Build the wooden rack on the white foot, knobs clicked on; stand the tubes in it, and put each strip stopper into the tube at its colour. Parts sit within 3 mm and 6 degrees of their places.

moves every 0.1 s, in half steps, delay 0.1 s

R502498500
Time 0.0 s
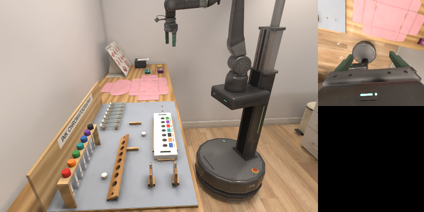C528 R516556570500600500468500595110e605480556

B501502499
B504508497
B507516494
R501500494 B511524491
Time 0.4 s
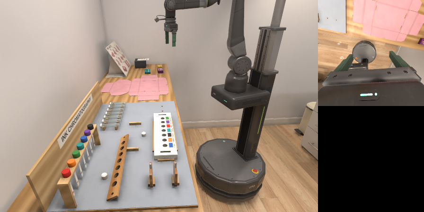C528 R515556568500600500469500595110e605480552

B514531489
B518537486
B521543483
B523549481
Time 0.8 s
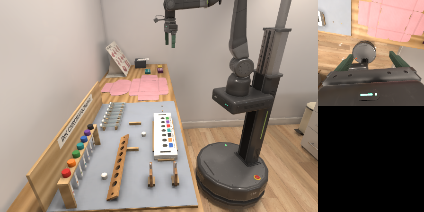C528 R514556556500600500473500596110e602480536

B525553480
B527556479
B528559478
B529561477
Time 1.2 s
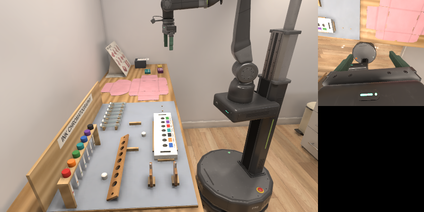C528 R510556537500600500479500598110e597480511

B530561476
B530561476
B529560477
B527558478
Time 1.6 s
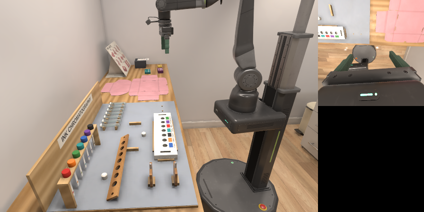C528 R504556516500600500487500599110e589480485

B526554480
B524550481
B522545483
B519540485
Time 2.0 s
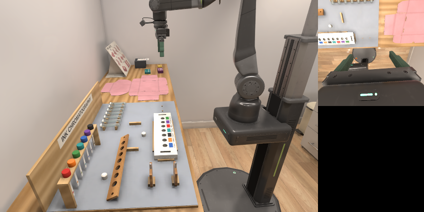C528 R498556499500600500493500600110e581480463

B515534487
B512527489
B509519493
B506511496
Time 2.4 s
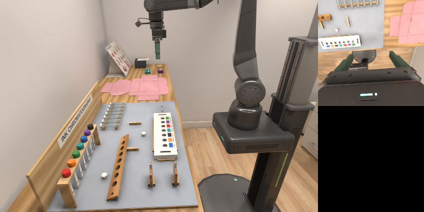C528 R495556490500600500496500600110e577480451

hold
hold
hold
hold
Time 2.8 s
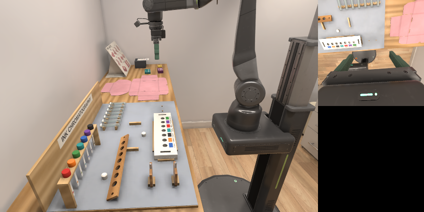C528 R495556490500600500496500600110e576480450

hold
R502500498
R502510500e500512500
R502526500e500528500
R502540500e500540500
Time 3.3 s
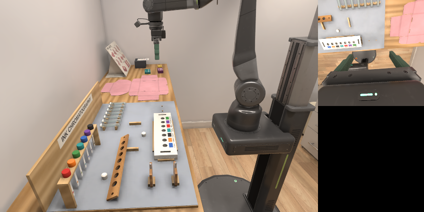C528 R495558490500600500496500600110e576483450

R502546498e498542500
R502546498e498540500
R502536500e500538500
R502520500e502532500
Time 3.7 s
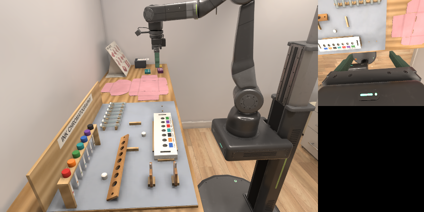C528 R495568490500600500496500600110e576492450

hold
hold
hold
hold
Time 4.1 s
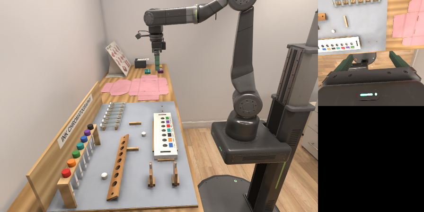C528 R495570490500600500496500600110e576493450

hold
R503506477500492500460
R507512453500484500460
R510516426500476500460
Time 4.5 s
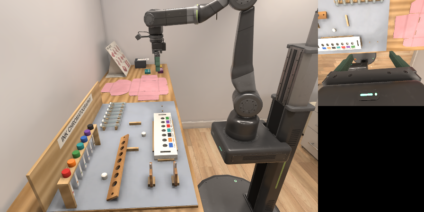C528 R495571485500600500490500600102e578493449

R512520408500470500460
R515524400500466500460
R514526398500464500460
R514526398498464500473
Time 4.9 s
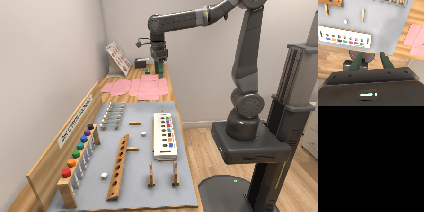C528 R498577464500600501465499594034e584492445

R514526396498464500500
R512524396498464500500
R512524398498464500500
R512526398498464500500
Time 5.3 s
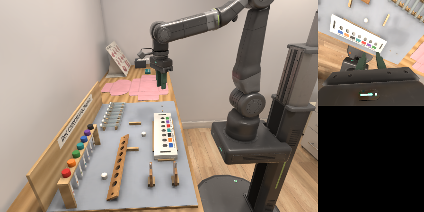C528 R500582441500600500441500581028e587492442

R512526398500464500500
R512526398500464500500
R512526398498466500500
R512526398498466500500
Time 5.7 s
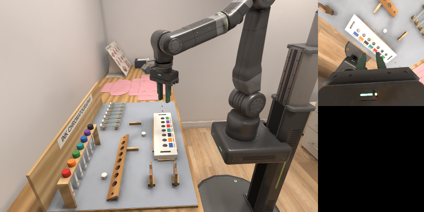C528 R503588418500600501421500561028e585492439

R512524396498464500500
R512524396498464500500
R512526398498464500500
R512526398498464500500
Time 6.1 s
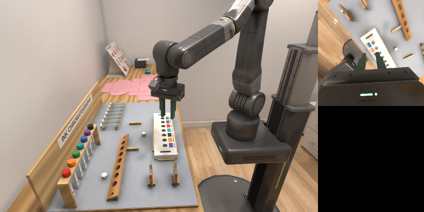C528 R506594395500600501407500537028e580494431

R510526398498464500500
R510526398498464498500
R511528400498466498500
R512534410500470500500
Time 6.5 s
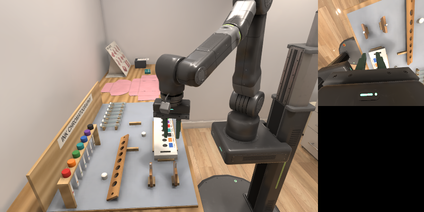C528 R508600372500600500401500511028e574497419

R510540426500474500500
R505542455498484500500
R502538480498492500500
R502520496
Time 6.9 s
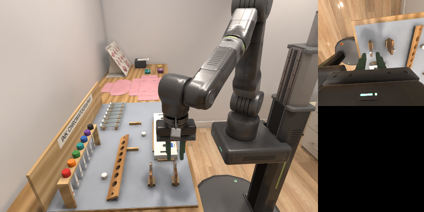C528 R509609360500600501400500497028e569501410

hold
hold
hold
R500500502
R500500504
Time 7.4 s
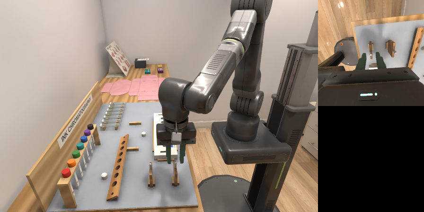C528 R509610360500600500400500497028e569501409

hold
R502498504
hold
hold
hold
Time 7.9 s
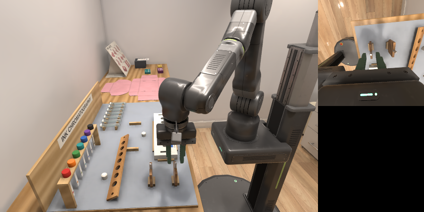C528 R509610360500600500400500497028e569501410

R500512504
R502528504
R502538504
R502540504
R500534504498500502500
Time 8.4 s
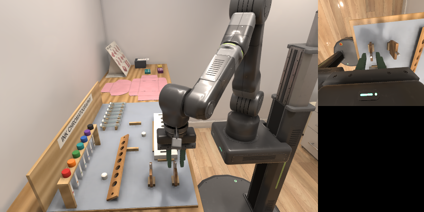C528 R510617361500600500400500497028e567503407

R500524504
R502512502
R502502502
hold
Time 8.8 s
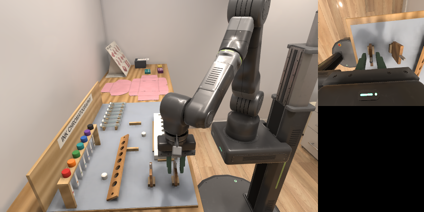C528 R510622361500600500400499497028e566504405

R500498502500500500472
hold
hold
hold
hold
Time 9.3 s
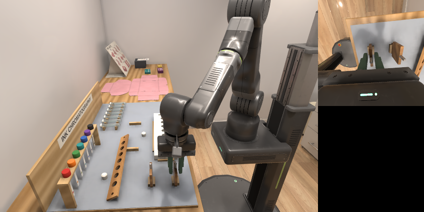C528 R510622361500600500400500497007e566504405

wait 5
R502498502
hold
hold
R500476502
R501456506500502500500
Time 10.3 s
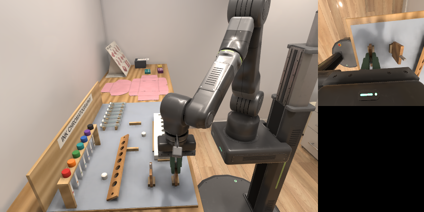C528 R510620361500600500400500497007e567503406

R500450520500508500500
R498454538500516500500
R495466559500526500500
R492480573500532500500
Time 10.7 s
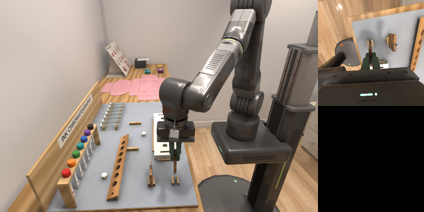C528 R509610369499600500400499509007e571499414

R493492581500534500500
R494496583500534500500
R494496583500536500500
R492496584500536500500
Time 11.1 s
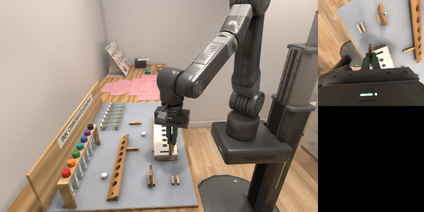C528 R507609387500600499407500536007e573496424

R492496584502536500500
R494496583502536500500
R493496581500534500500
R494496583500534500500
